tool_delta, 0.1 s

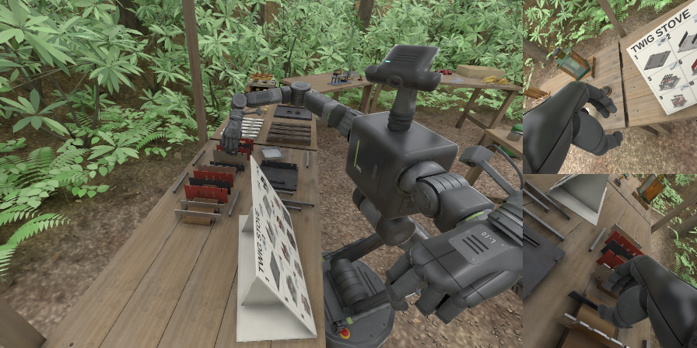R -100 535 964, -3 100 -6, -16 -7 -99, 26, tips 15 26 124, 21 67 126, 4 67 125, -13 67 121, -28 69 109. L 226 321 182, 0 100 0, 98 0 18, 30, tips 15 -24 124, 24 -70 125, 6 -70 125, -10 -40 66, -22 -39 60. Base. Camera 644, 2 56 83, 100 -4 0

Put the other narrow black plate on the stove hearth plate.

R470506512501503502501t500499500i500500500m500500500r500500500l500500500 L500499500500500500500t500500500i500500500m501500500r500500500l501500500 B500500500
